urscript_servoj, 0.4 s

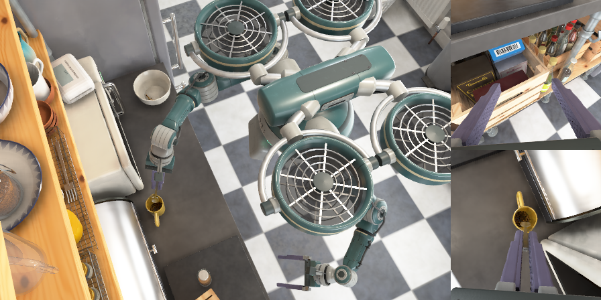R joints 87 5 -72 51 -108 82 -16, 503 -15 1078, 31 19 -93, 84 -51 17, 9. L joints -36 27 41 87 98 -68 99, 218 369 865, 66 -44 -61, -47 -88 13, 80. Torso joints 632. Camera 469 435 2260, -17 -37 -91, -92 40 1
servoj([1.5245, 0.0797, -1.2511, 0.8924, -1.8884, 1.4231, -0.2823]) # right
rq_move(228) # right
servoj([-0.6323, 0.4778, 0.7158, 1.5219, 1.7083, -1.1819, 1.7279]) # left
rq_move(0) # left
set_torso([0.632])

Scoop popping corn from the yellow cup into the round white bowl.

servoj([1.5354, -0.0044, -1.3794, 0.9615, -1.9954, 1.4327, -0.3405]) # right
rq_move(255) # right
